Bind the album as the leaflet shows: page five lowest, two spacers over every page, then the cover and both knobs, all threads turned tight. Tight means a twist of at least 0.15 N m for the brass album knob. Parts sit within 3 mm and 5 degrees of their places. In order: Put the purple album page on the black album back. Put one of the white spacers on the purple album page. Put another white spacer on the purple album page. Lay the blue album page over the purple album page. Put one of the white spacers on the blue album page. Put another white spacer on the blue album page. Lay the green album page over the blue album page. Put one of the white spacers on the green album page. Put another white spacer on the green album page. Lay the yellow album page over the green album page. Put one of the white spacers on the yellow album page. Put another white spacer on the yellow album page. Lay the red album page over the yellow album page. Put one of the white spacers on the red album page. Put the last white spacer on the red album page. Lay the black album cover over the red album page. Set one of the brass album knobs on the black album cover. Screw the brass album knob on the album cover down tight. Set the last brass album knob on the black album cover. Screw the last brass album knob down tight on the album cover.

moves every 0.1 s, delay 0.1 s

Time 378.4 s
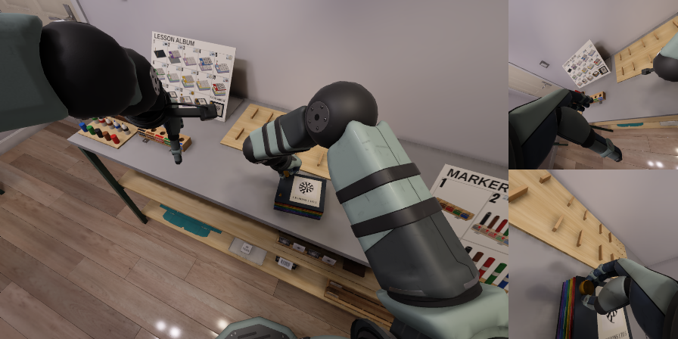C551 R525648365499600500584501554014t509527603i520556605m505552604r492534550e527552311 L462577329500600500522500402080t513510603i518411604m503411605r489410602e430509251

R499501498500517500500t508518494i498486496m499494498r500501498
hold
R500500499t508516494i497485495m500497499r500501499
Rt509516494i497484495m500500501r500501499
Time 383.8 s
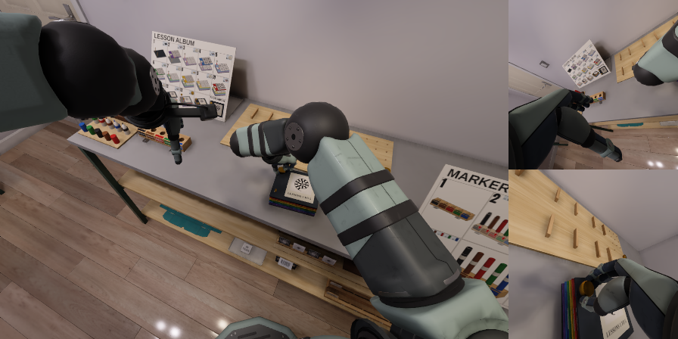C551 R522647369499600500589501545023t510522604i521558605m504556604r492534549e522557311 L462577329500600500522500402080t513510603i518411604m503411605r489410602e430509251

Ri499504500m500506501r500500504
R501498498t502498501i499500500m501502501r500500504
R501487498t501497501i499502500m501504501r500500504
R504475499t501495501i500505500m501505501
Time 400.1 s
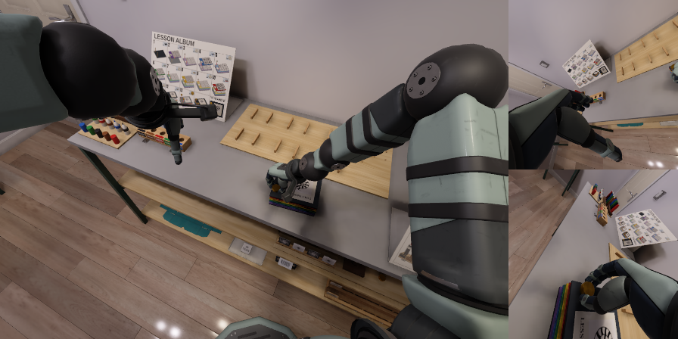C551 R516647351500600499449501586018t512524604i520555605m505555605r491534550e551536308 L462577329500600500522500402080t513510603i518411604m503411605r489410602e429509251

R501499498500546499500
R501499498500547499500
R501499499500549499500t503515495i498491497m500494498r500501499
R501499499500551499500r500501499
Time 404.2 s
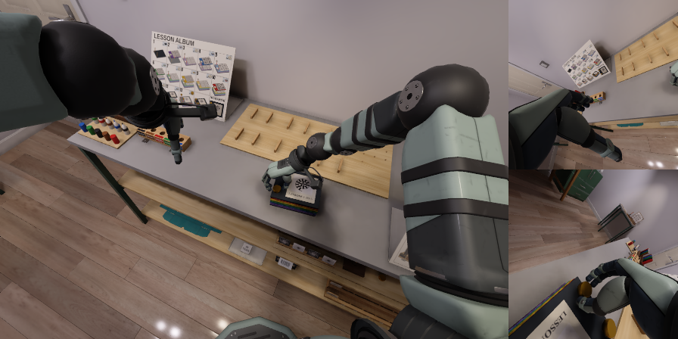C552 R516646351500600500400500503028t513519604i520559605m506560606r491533555e559546312 L462577329500600500522500402080t513510603i518411604m503411605r489410602e429509250

R500499498500498500500
hold
Rt500501500i499499500m500498500
R500500498t500504500i499495500m500495500
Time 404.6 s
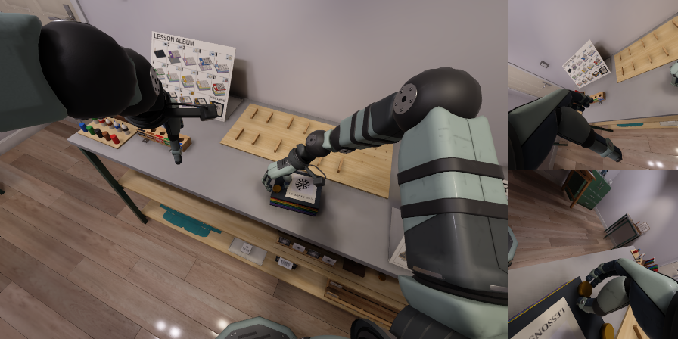C551 R516646351500600500400500501028t512519604i520559605m506559606r491533555e559546313 L462577329500600500522500402080t513510603i518411604m503411605r489410602e429509251

R500500497500501500500t500505500i500495500
hold
R500499498500501500500t501505499i500498499m500498499
R500499498500503500500t502512497i499494498m499495498r500501498
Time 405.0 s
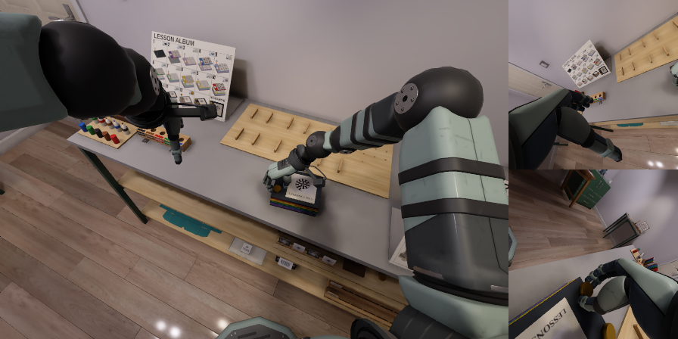C551 R516646351500600500400500502021t512522605i520556606m506555605r491533555e559545312 L462577329500600500522500402080t513510603i518411604m503411605r489410602e429509251

R500500498500506500500t503519494i498491497m499492496r500500497
R499499499500521500500e507494496
R499499499500539499500t503518494i499489497m500491497r500500498
R500499498500548499500r500500498
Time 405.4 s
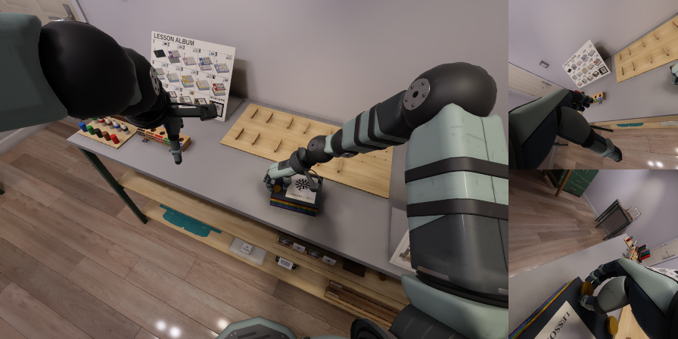C552 R516646351500600500406500535018t512523604i520555605m505554604r491534552e561542310 L462577329500600500522500402080t513510603i518411604m503411605r489410602e429509250

R500499498500549499500r500500498
R500499498500549499500t503517495i498490497r500500498
R500499498500548499500t503515496i498491498m500493497r500501498
R500500498501547499500t503513496r500501498
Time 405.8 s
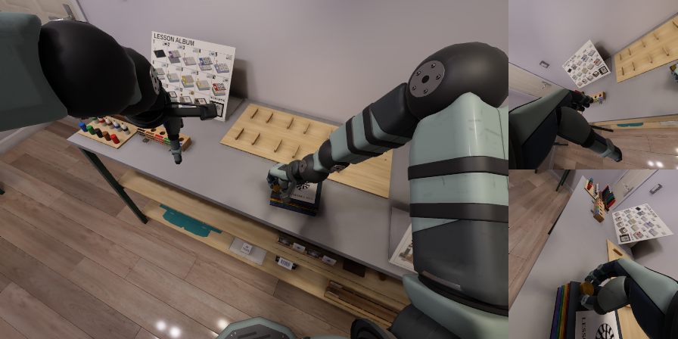C551 R517646351500600499455501589018t511523604i520555605m505554605r491534550e553536308 L462577329500600500522500402080t513510603i518411604m503411605r489410602e429509251

R500500498501546499500t503512497i498492498m500494498r500501498
R500500498500547499500t503511497i499493498m500495498
R500500498500549499500t503510498r500501499
R500500498500550499500i499494498r500501499
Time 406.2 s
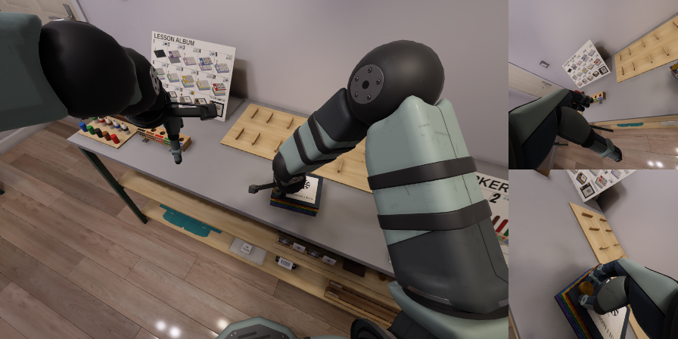C551 R517646350500600500524500597019t512523604i520555605m506554605r491535548e533537306 L462577329500600500522500402080t513510603i518411604m503411605r489410602e430509251

R500500498500551499500r500501499
R500499498500551499500m499496499
R500499498500550499500
R500500499500549499500t502508498i499496499m500498499
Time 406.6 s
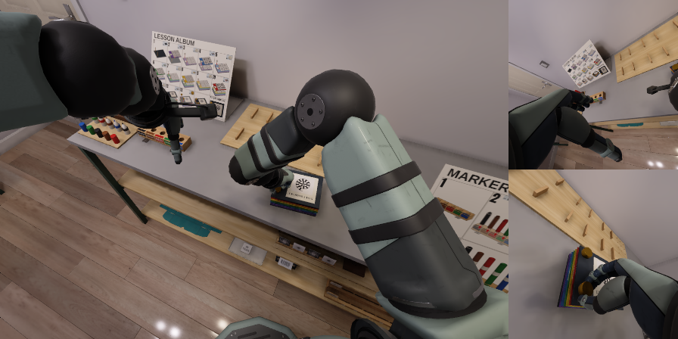C551 R517646350500600500585500552019t512522605i520555605m505553605r491536547e522546307 L462577329500600500522500402080t513510603i518411604m503411605r489410602e430509251

R500500499500548499500
R500499498500536499500
R500499499500516500500t502511497i499494499m500496499
Rt502510498
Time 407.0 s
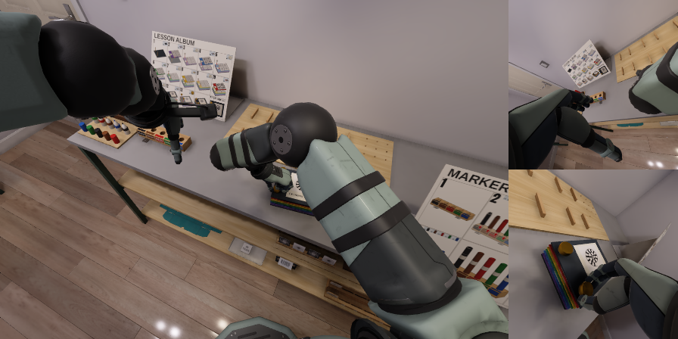C552 R517646350500600500600500503019t512523604i520556605m506554605r491536547e517556307 L462577329500600500522500402080t513510603i518411604m503411605r489410602e430509250

R501499499500500500500i499493498
Ri499494498
Rt502509498m499497499
Rt502508498i500495499
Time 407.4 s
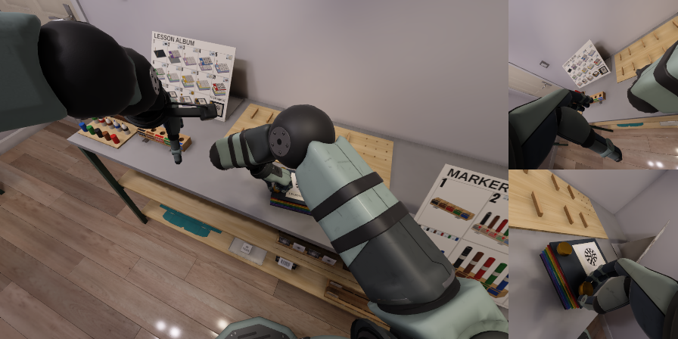C551 R517646350500600500600500503019t512522605i519555605m505554605r491536547e516556308 L462577329500600500522500402080t513510603i518411604m503411605r489410602e430509251

R500499499500498500500t501504499i500498499m500499499
R500499499500495500500t501500500i500499500m501500500
R501500499500484500500t500499500i499500500m501500500
R502500499500466501500t500499500i499500500m500501500
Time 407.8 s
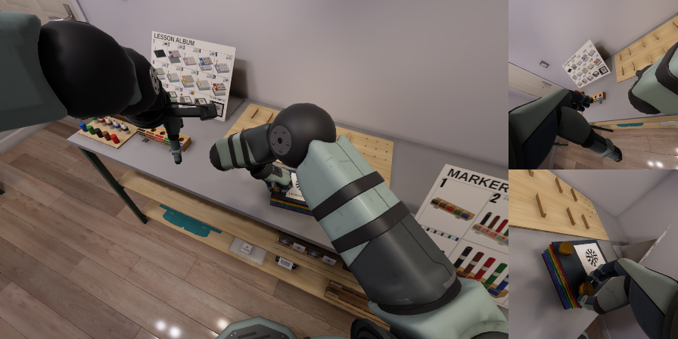C551 R517646350501600500599499515022t512521605i520556606m506555605r491536547e517554307 L462577329500600500522500402080t513510603i518411604m503411605r489410602e430509251

R502499499500454501500t500499500i500501500
R501499499500451501500t500499500m500502500
R501499499500451501500t500497500i500504500m500503500e521479499
R501499500500451501500i500503500
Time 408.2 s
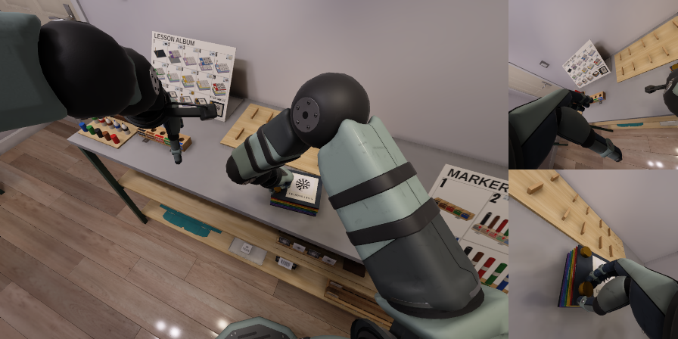C551 R517646350500600500563500577025t512519605i520558606m506557605r491536547e525542306 L462577329500600500522500402080t513510603i518411604m503411605r489410602e430509251

R501500500500452501500t500499500m500503500r500499501
R500500500500452501500r500499504
R500499500500452501500r500498505
R500498500500453501500r500498505
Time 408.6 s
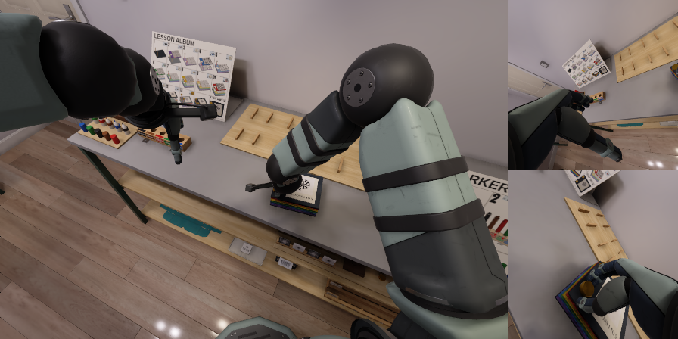C551 R517647350501600499495501600029t512518605i520560606m506560605r491535550e541536307 L462577329500600500522500402080t513510603i518411604m503411605r489410602e430509251

R500499501500454501500r500499504
R499499501500453501500r500500503
R499499501500451501500r500500502
R499499500500450501500
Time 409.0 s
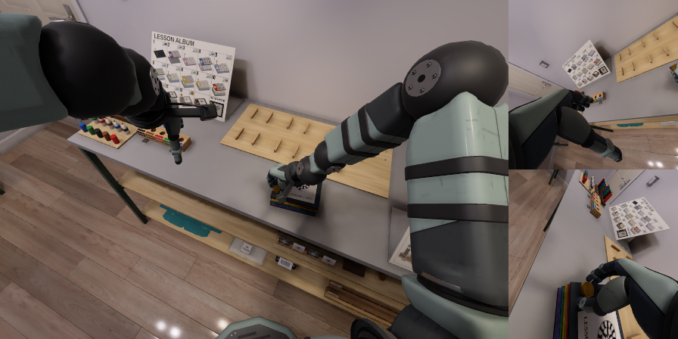C551 R517646351501600500430501572029t512518605i520560606m506560605r491534554e558538309 L462577329500600500522500402080t513510603i518411604m503411605r489410602e429509251

R499499500500450501500
R499499500500450501500r500500501
R499499499500458501500
R499500498500478501500
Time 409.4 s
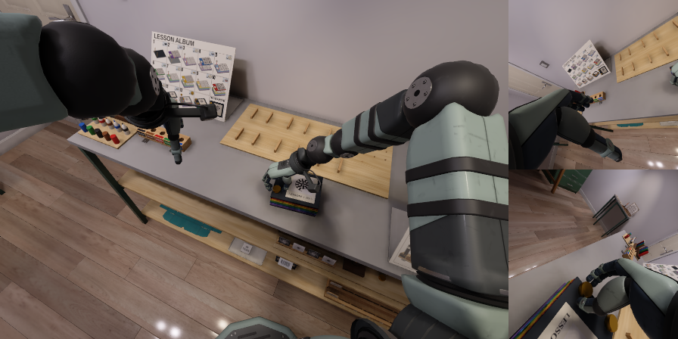C551 R516646351500600500400500508029t512518605i520560606m506560605r491533555e560545312 L462577329500600500522500402080t513510603i518411604m503411605r489410602e429509251

R500500498500494500500
R500499498
hold
R499499499500500500500
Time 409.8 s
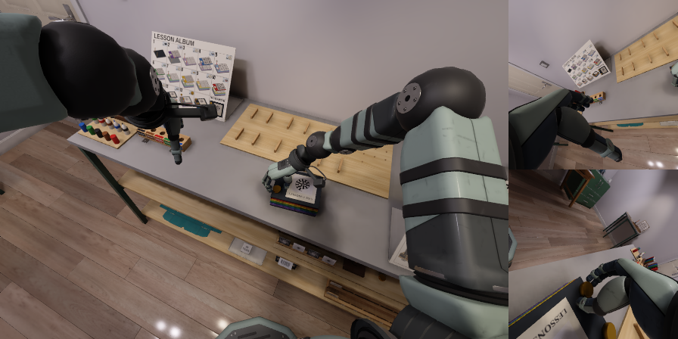C551 R516646351500600500400500503029t512518605i520560606m506560605r491533556e560546313 L462577329500600500522500402080t513510603i518411604m503411605r489410602e429509251

Rt500502500i500498500m500499500
Rt500505500i500494500m500495500
R499500499500501500500t500506500m500495500
Rt500504499i500498499m500498499
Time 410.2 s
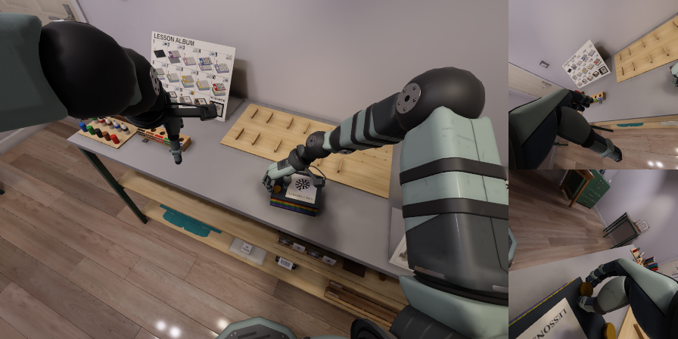C551 R516647351500600500400500503022t512521605i520556606m506556605r491533556e559546312 L462577329500600500522500402080t513510603i518411604m503411605r489410602e429509251

R499499499500501500500t501510497i500496498m499497498r500501498
R500499499500503500500t502517494i499493497m499494497r500500497
R499499499501506500500t502519494i499491498m500493498
R499499499501520500500i499490498r500500498
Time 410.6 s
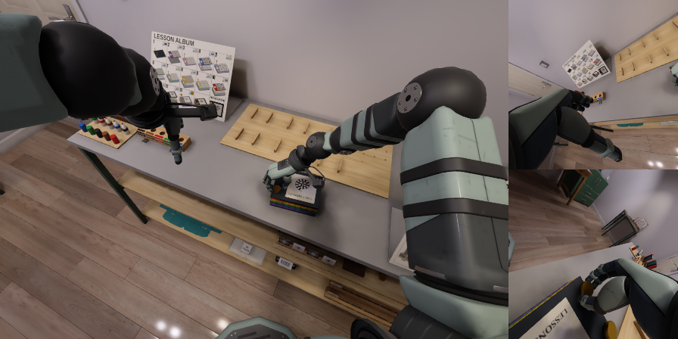C552 R516647351500600500400500508018t512524604i520556605m505554604r491534553e560545312 L462577329500600500522500402080t513510603i518411604m503411605r489410602e429509250

R499499498500538500500m500494498r500500498
R500499498500548499500i498490497r500500498
R500499498500550499500t505517495i498491497r500500498
R500499499500549499500
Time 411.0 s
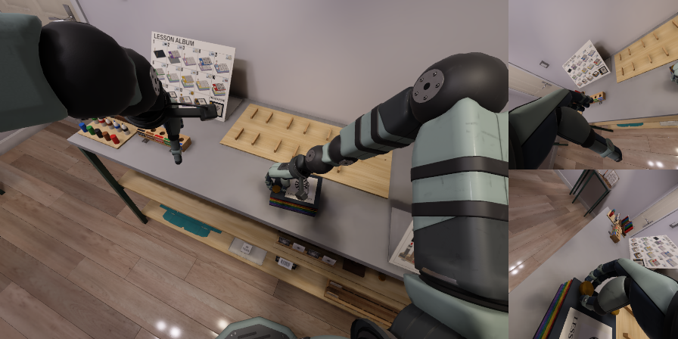C551 R516647351500600500427500568018t510524604i520555605m505553604r491534551e559538309 L462577329500600500522500402080t513510603i518411604m503411605r489410602e429509251

R500499499500548499500t505515495i498492497m500496498r500501498e471491497
R500500498500547499500r500501498
R500499498500546499500t504516495r500501498
R500499499500547499500t504517495i499490497m500495498r500501498
